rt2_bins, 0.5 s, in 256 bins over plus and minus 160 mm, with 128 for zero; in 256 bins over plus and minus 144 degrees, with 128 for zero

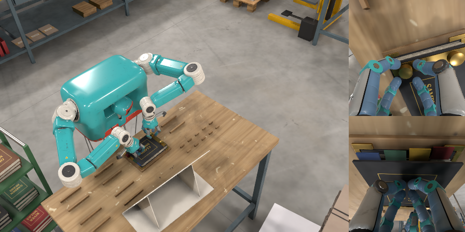R 311 -60 57, 1 41 -91, -72 64 28, 9, tips 0 -11 123, 12 0 123, 0 11 123, -12 0 123. L 272 67 63, 0 1 -100, 88 48 1, 31, tips 0 22 123, 22 0 123, 0 -22 123, -23 0 124. Base. Camera 1316 -731 1494, -52 48 -71, 71 70 -4

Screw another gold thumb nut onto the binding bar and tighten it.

0 128 128 128 128 128 128 225 128 128 128 128 128 128 128 128 128 128 128 128 128 128 124 128 128 146 221 128 123 128 122 128 128 128 133 128 134 128 128 128 128 128
